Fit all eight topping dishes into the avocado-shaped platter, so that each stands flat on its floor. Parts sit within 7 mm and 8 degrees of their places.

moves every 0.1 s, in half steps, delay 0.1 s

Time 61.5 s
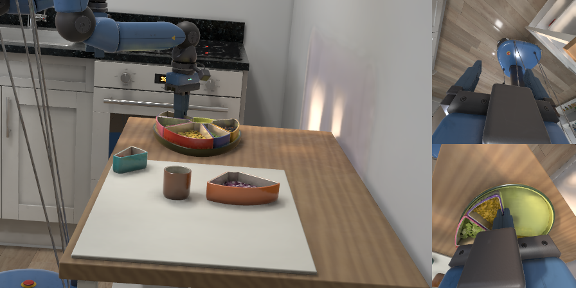C515 R482617737500600500561500579003e415550694 L409588814500600500542500409094e342547776

hold
hold
hold
hold
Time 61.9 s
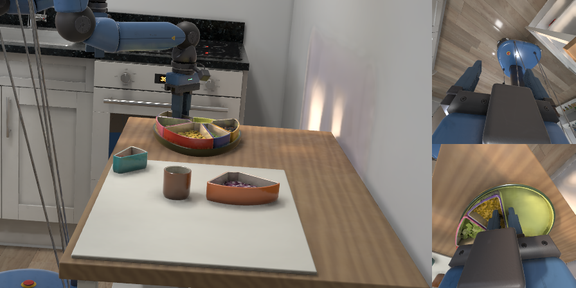C515 R482617737500600500562500579022e415550694 L409588814500600500542500409094e342547776

hold
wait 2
R500478500
R500456496
R503448473
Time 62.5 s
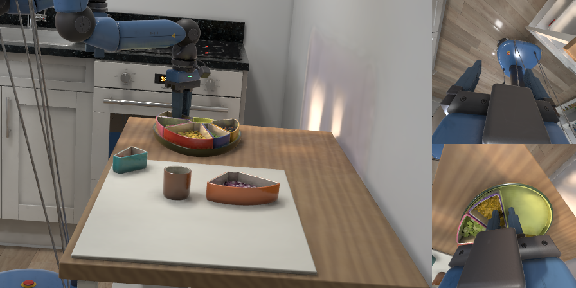C515 R482613737500600500562500579022e415550694 L409588814500600500542500409094e342547776

R508452446
R516466423500506500500
R520482406500516500500
R519494400497524501500
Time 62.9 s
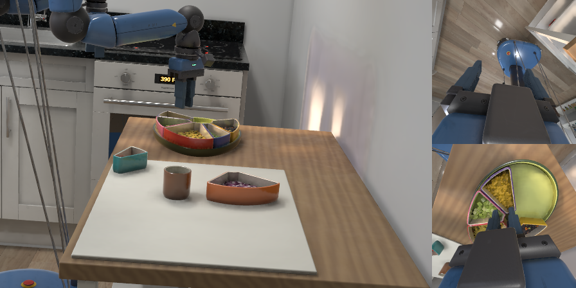C515 R484605727500600500563500577022e412550692 L409588815500600500542500409094e342547776

R520498399497528501500
R520500399500532500500
R520500399500532500500
R519500400498532499500
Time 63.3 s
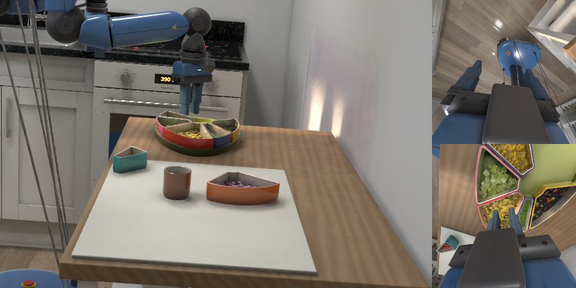C515 R489604701500600501580500560022e410550690 L409588814500600500542500409094e342547775

R520500399498532499500
R520502399497532501500
R523500398497532501500
R523500398498532499500
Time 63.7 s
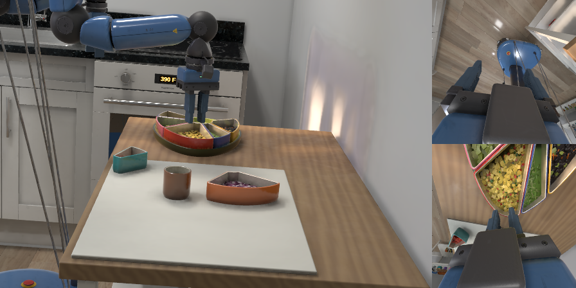C515 R493604679500600500592500539022e413550689 L409588814500600500542500409094e342547776

R523500398498532499500
R520500399499532502500
R520500399500534500500
R521500397498534499500
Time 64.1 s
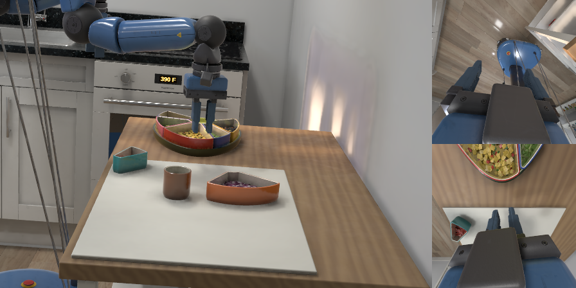C515 R497604657499600501599500516022e421549684 L409588814500600500542500409094e342547775

R521500397497532501500
R521498400497530501500
R521498400498532499500
R520500399498532499500
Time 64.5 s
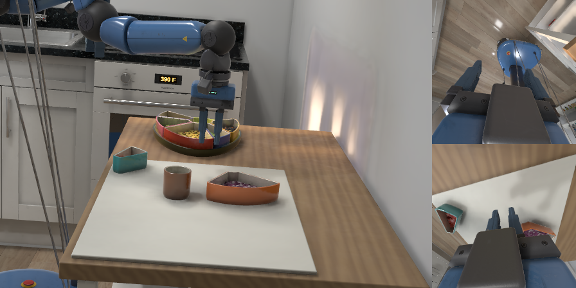C515 R502604634500600500600500491022e432546675 L409588814500600500542500409094e342547775

R519500400500532500500
R518500409500532500500
R517502418498530499500
R514506438498526499500
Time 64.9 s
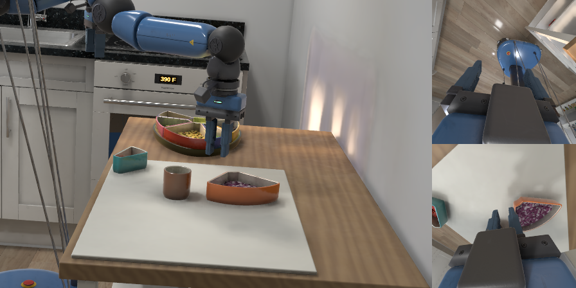C515 R506605613500600501594500467022e442539663 L409588814500600500542500409094e342547775

R509508456498522499500
R503510476498516499500
R502508489500508500500
R502504497500504500500
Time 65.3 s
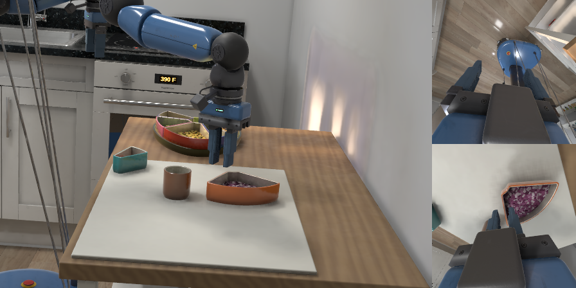C515 R508607605500600500588500453022e447534655 L409588814500600500542500409094e342547775

hold
hold
hold
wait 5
R499516502
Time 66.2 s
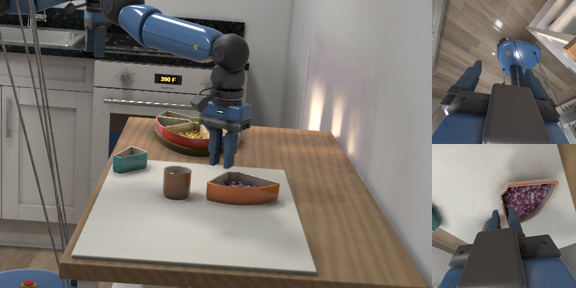C515 R508607604500600500588500452022e448533655 L409588814500600500542500409094e342547776

R499532502
R500538500
R500534500500500500491
R500524500
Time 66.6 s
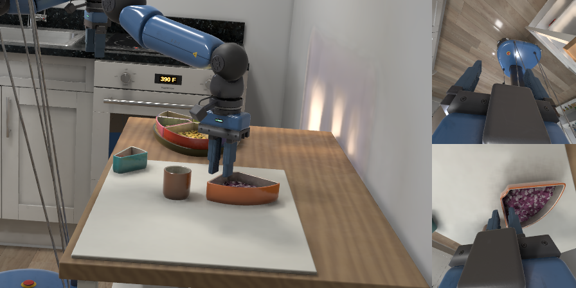C515 R508613605500600501588500452022e449532654 L409588814500600500542500409094e342547776

R500512500
hold
hold
R500500500500500500487
